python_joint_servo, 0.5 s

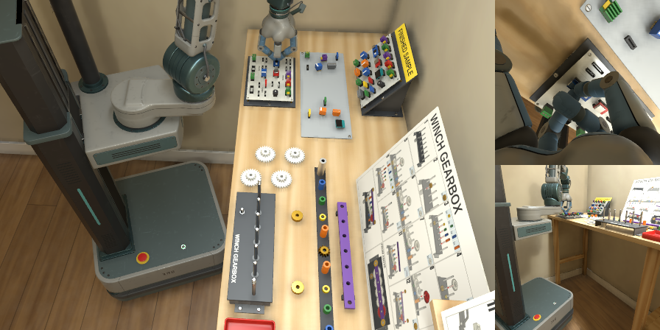R joints 15 -40 7 120 0 53 135, 511 93 838, 0 0 -100, -35 -94 0, 84, tips 0 -126 136, 7 0 150, 0 -23 110, -7 0 150. Torso joints 477. Base. Camera 114 -912 1725, 17 57 -81, 96 -29 -1
arm.servo_j([0.261, -0.698, 0.130, 2.090, 0.000, 0.920, 2.363])
arm.gripper.move(0.084)
arm.move_thumb(0.000, -0.126, 0.136)
arm.move_index(0.007, 0.000, 0.150)
arm.move_middle(0.000, -0.023, 0.110)
arm.move_ring(-0.007, 0.000, 0.150)
torso.move(0.477)
base.move(0.000, 0.000, 0.000)

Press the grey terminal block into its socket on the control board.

arm.servo_j([0.258, -0.695, 0.111, 2.076, -0.001, 0.951, 2.361])
arm.move_index(0.007, 0.000, 0.149)
arm.move_ring(-0.008, 0.000, 0.149)
